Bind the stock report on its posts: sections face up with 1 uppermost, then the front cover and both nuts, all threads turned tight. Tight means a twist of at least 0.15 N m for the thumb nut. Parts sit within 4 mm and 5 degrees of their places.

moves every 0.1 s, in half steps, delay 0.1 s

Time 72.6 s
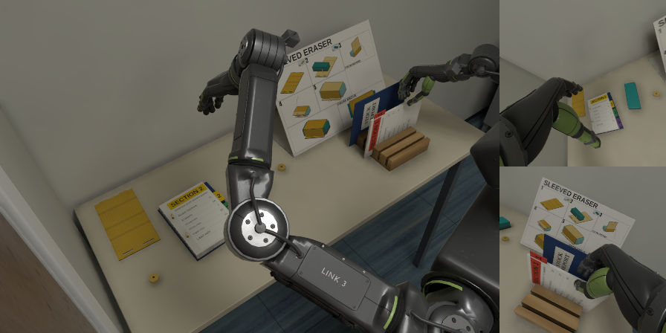C546 R602695499463593496442480579012t515533624i521561625m504560625r488562621l473563609e698670443 L484643425500600499575500434096t515512623i521394624m504394625r487393622l472396602e496631342

R500522498
R500516498
R501508496
hold
hold
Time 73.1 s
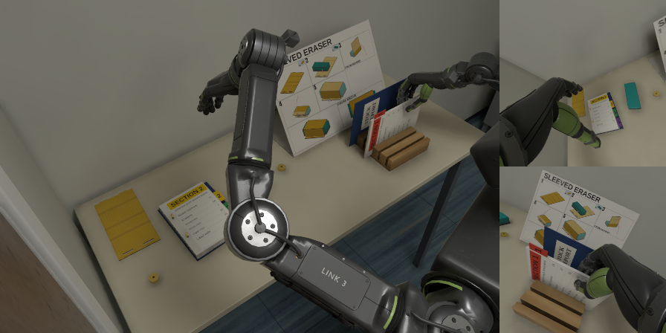C546 R602699498463593496442480579012t515533624i521561625m504560625r488562621l473563609e699670442 L484643425500600499575500434096t515512623i521394624m504394625r487393622l472396602e496631342

Rt500504500i500496500m500495500r500496500l500495500
hold
Rt500504500i500496500m500495500r500496500l500495500
Rt500504500i500496500m500495500r500496500l500495500
Rt500502500i500496500m500495500r500496500l500495500
Rt500503499i500499499m500499499r500494500l500495500
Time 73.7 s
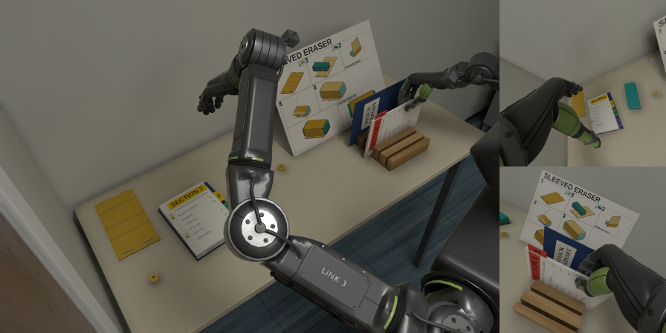C546 R602699499463593496442480579003t515537625i521556626m504554626r488556621l472556609e699670442 L484643425500600499575500434096t515512623i521394624m504394625r487393622l472396602e496631342

R500498498t501512496i499495498m500498498
Rt502520492i499492496m500496497
Rt502522491i499490496m500494497r500497499
Ri500489496m500493497r500496498l500499500
hold
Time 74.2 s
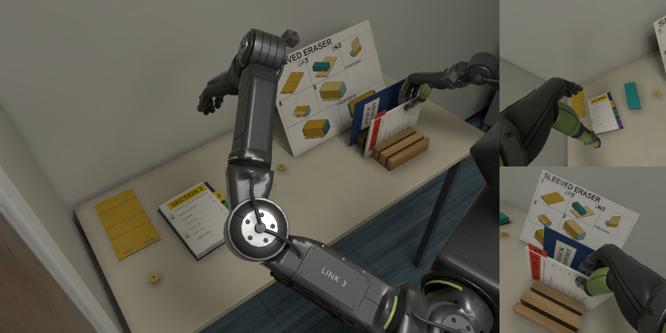C546 R602699499463593496441480579001t515539624i522555625m504554625r487552621l472552609e699670442 L484643425500600499575500434096t515512623i521394624m504394625r487393622l472396602e496631342

Rr501496498
Rl501498499
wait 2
R501490498
R501480498
R500468498m501494497l500499500
R499462496
R499454496500502500500e494506508
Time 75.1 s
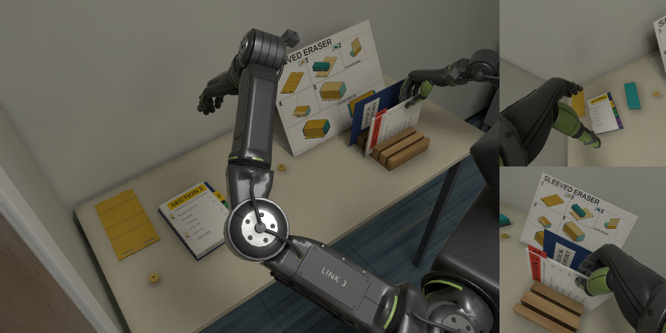C546 R602695499463593496441480579001t515539624i522555625m504553625r488552621l472552609e698670443 L484643425500600499575500434096t515512623i521394624m504394625r487393622l472396602e496631341

R499450496
R490446492498504499500
R476446485493508496500
R449454473486514493500i499488495r500499500
R424464462479520490500
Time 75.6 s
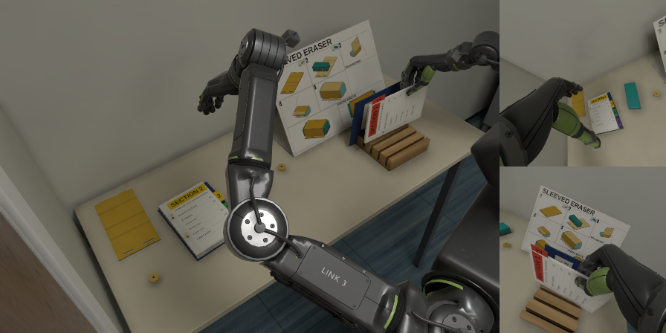C546 R598682497465593494445485582001t516539624i522555625m504553625r488551621l473551609e692667451 L484643425500600499575500434096t515512623i521394624m504394625r487393622l472396602e496631341

R410472455475524491500
R405474454473526492500
R403478453472528492500i498489495r500497499
R402482451472528494500e396448549
R404486450472528496500e397450536
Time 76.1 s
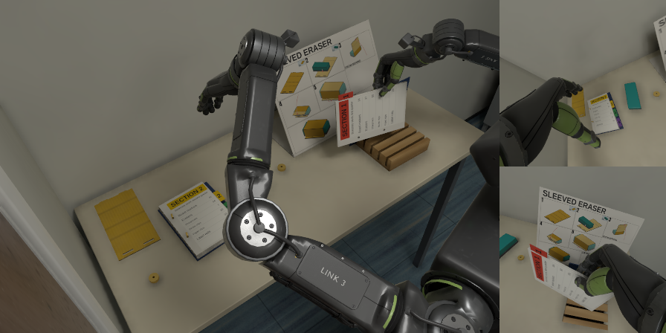C546 R573676485469593478466510593001t516539624i521555625m504553625r487551621l473551609e666653468 L483643425500600499575500434096t515512623i521394624m504394625r487393622l472396602e496631341

R405490452471528499500e395456526
R405494452471528500500e397464518
R405500452471528500500e400472511
R404504450472528502500e403480506
R404506450473528506500e408488501
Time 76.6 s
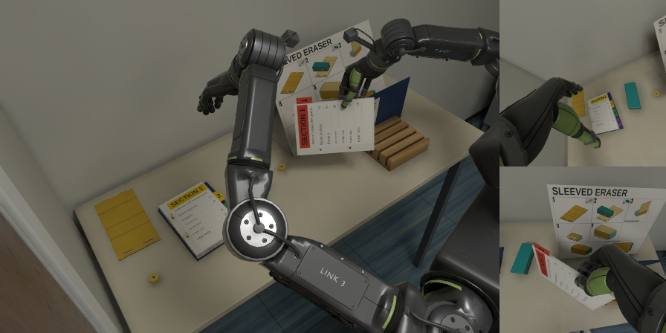C546 R546675471463585463491536593000t516539624i520556625m504553625r487550621l473551609e638644472 L484643425500600499575500434096t515512623i521394624m504394625r487393622l472396602e496631341

R404510450473528508500e411496496
R407516452471528509500e416502493
R409520451472528511500t500521491m500496498
R409524451474528512500
R411526451476528514500
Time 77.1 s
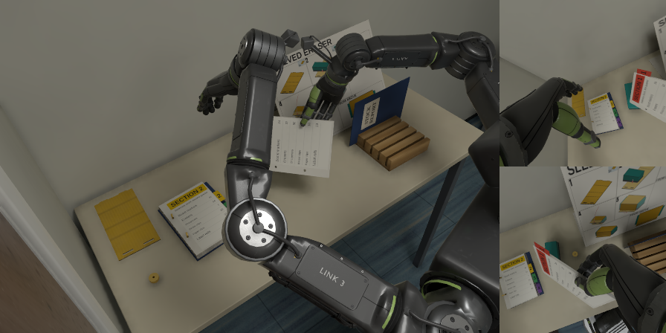C546 R519679458446571454510559580001t516539624i520555625m504553625r487549621l473551609e615644470 L483643425500600499575500434096t515512623i521394624m504394625r487393622l472396602e496631341

R411528453477528516500
R413532452475528516500
R415538452475528518500
R415540452478528519500
R417542453480528521500
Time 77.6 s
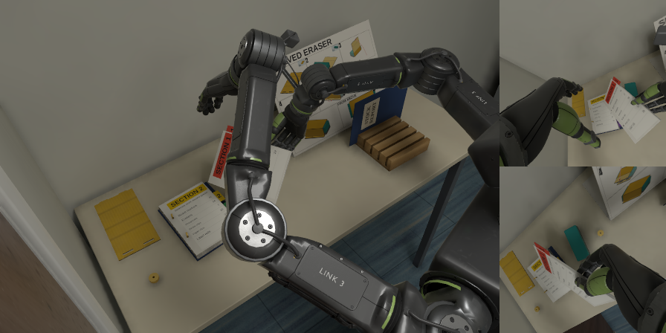C546 R494688445425551457519578560001t515538624i520555625m504553624r487550621l473551609e597652464 L483643425500600499575500434096t515512623i521394624m504394625r487393622l472396602e496631341

R424542456482526521500
R431542458484524520500
R439538465486522518500e456530469
R448534469488520517500
R457530473491518516500
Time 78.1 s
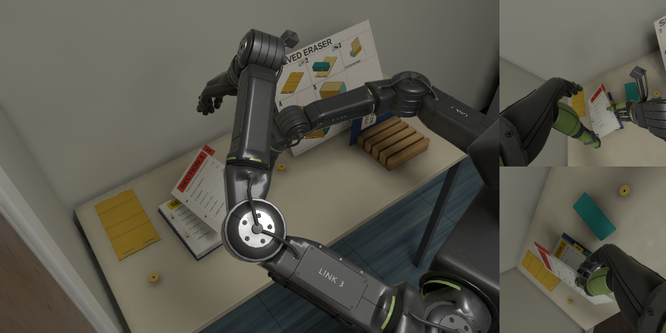C546 R474699435411533468517588544001t515538624i520555625m504553624r487549621l473551609e585660457 L483643425500600499575500434096t515512623i521394624m504394625r487393622l472396602e496631341

R464528478493516514500
R478526487494510510500
R490524494497504505500
R498514499t499522491m500496499
R502502500500502502500
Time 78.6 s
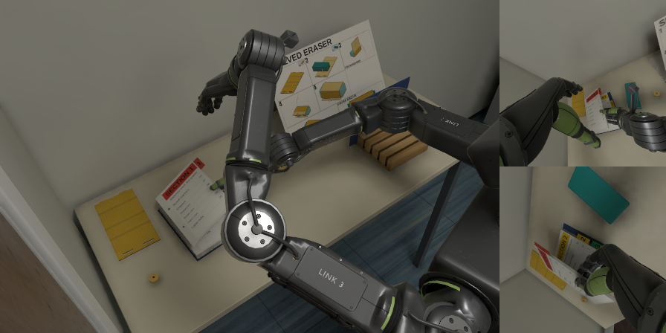C546 R465707431405522477513592537001t515538624i520555625m504553624r487549621l473551609e579667451 L483643425500600499575500434096t515512623i521394624m504394625r487393622l472396602e496631341

hold
hold
R502496500
hold
R502502501500498502500
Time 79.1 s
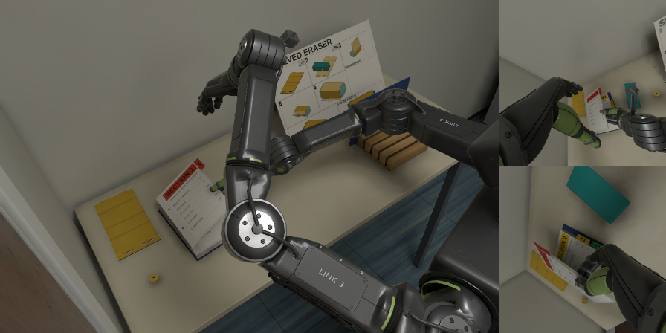C546 R465707431405522478513592537001t515538624i520555625m504553625r487550621l473551609e579667451 L483643425500600499575500434096t515512623i521394624m504394625r487393622l472396602e496631341

R503510503501494506500
R505516505504494507500
R505514505
R505508503
hold
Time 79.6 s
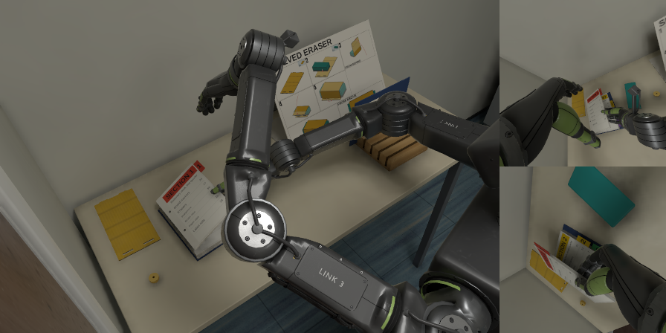C546 R465711432405519475509592539001t515538624i520555625m504553625r487550621l473551609e580670452 L483643425500600499575500434096t515512623i521394624m504394625r487393622l472396602e496631341

hold
hold
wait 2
R504496501
hold
hold
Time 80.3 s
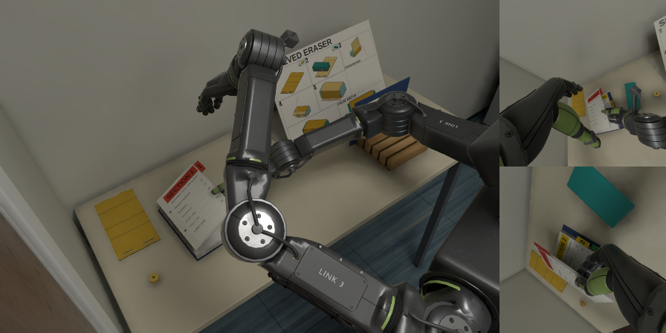C546 R466711432405519476509592539001t515538624i520555625m504553625r487550621l473551609e580670452 L483643425500600499575500434096t515512623i521394624m504394625r487393622l472396602e496631341

hold
R502502500
R500506498499500504500
R501510498
R504510499
R507512503496502499500
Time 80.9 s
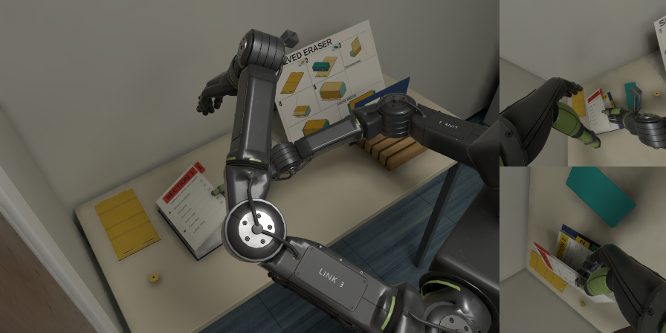C546 R465713432405518475507592538001t515538624i520555625m504553625r487550621l473551609e580671453 L483643425500600499575500434096t515512623i521394624m504394625r487393622l472396602e496631341

R509516504493506497500
R509518504493508497500
R509518504493508497500
R509516502495508495500
R509516502496506491500
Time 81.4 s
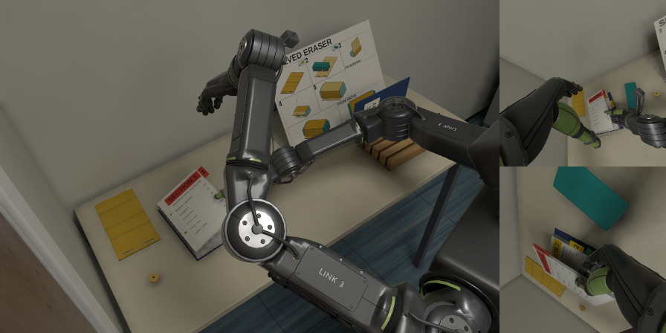C546 R467718433404519480512594532001t515539624i520555625m504553625r487550621l473551609e581674452 L483643425500600499575500434096t515512623i521394624m504394625r487393622l472396602e496631341

R504512501499506486500t498522490
R502506500503506487500
R501500498502504491500
R504498499
hold
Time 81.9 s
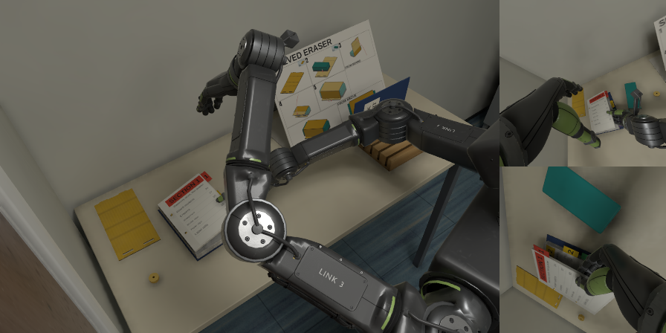C546 R467721433405528484522592531000t515540624i520557625m503554625r487550621l473551609e578673450 L483643425500600499575500434096t515512623i521394624m504394625r487393622l472396602e496631341

hold
R502500500504502489500
R501504498505506478500
R500502498507508476500t499520491i500487495r501497499
R500502498506508474500
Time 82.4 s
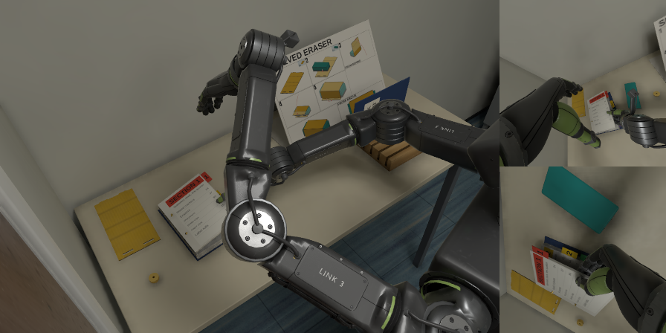C546 R467723433409538487533589533000t514540623i520557625m503554626r487551622l472551609e574671445 L483643425500600499575500434096t515512623i521394624m504394625r487393622l472396602e496631341

R500502498506508474500e469502454
R501502498503506479500t499515494i500489496m501496498r501497499
R501502498501504487500t499505498i500496498m500498499r500499499l500499500
R502498500t500499500i499501500m500501500r500501500l500500499
Rt500497500i499503500m500503500r500503500l500502500
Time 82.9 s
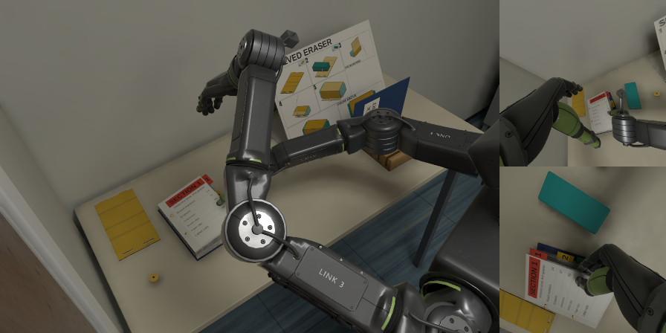C546 R467724433416554493549580534002t515539623i521558626m504555626r487552622l472553610e568671438 L483643425500600499575500434096t515512623i521394624m504394625r487393622l472396602e496631341

R502498500500502500500
Rl500501500
Ri500499500
R509496504
R516496509l501500499
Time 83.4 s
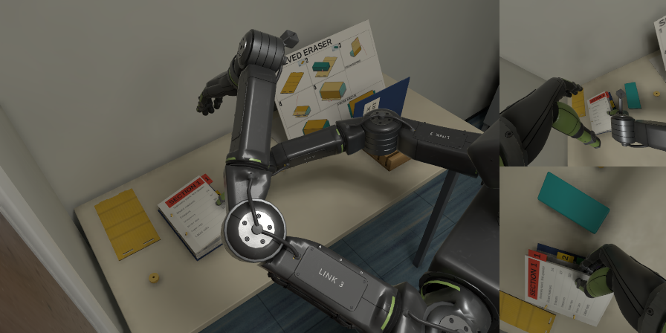C546 R467724433416554494549580534007t515537623i520560626m504557626r487555622l472556610e569671438 L483643425500600499575500434096t515512623i521394624m504394625r487393622l472396602e496631341

R527496508l501499499
R536496504
R539494501
R539488501
R535476500m500502500r500501499l500501500
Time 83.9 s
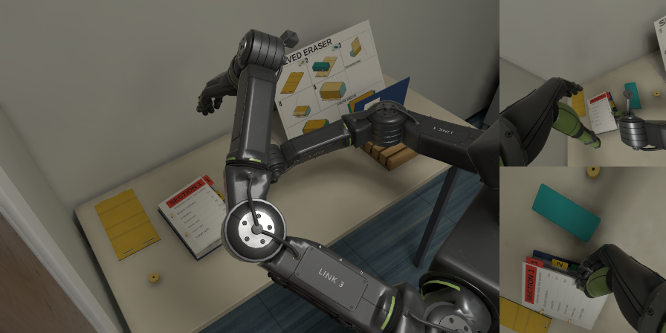C546 R474724434416554494549580534006t515537623i520560626m504557626r487556622l472555609e573670445 L483643425500600500575500434096t515512623i521394624m504394625r487393622l472396602e496631341

R529466500t500499501r500505499l500507500
R520462499r500504500
R512464499t500498501
R506478499m500500499
R502490500
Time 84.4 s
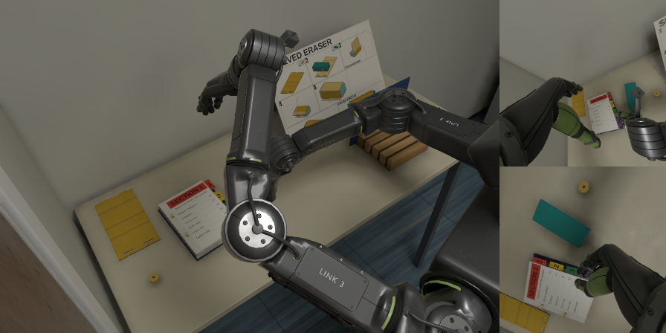C546 R480715434416554494549580534009t515535624i520560626m504559626r487559622l473562609e578665451 L483643425500600500575500434096t515512623i521394624m504394625r487393622l472396602e496631341

hold
hold
R520484516503490495500t500499500m500501501r500501500l500501500
R538470532506482490500
R552460546509476486500m500501500
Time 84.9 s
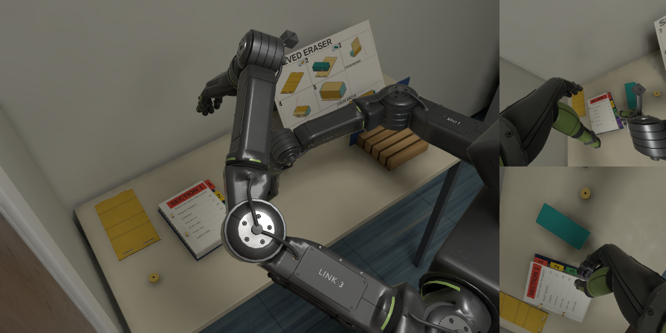C546 R484712438419557490550578539010t515534625i520560626m504560626r487560622l473563609e581662454 L483643425500600500575500434096t515512623i521394624m504394625r487393622l472396602e496631341

R559454552510470483500
R571448558512464483500
R578446562516462482500
R582446563518460481500
R584446563518460481500
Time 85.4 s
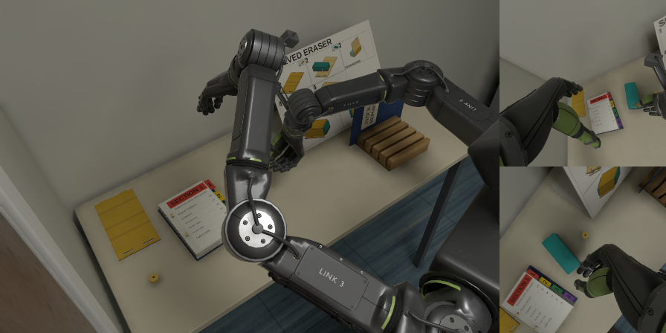C546 R504699453436572474545562564011t515534625i520560626m504560625r487560622l473563609e597653464 L483643425500600499575500434096t515512623i521394624m504394625r487393622l472396602e496631341

R588448560521462485500
R589452557524462486500
R589456557524460486500
R591458557524460488500
R593462557525462492500
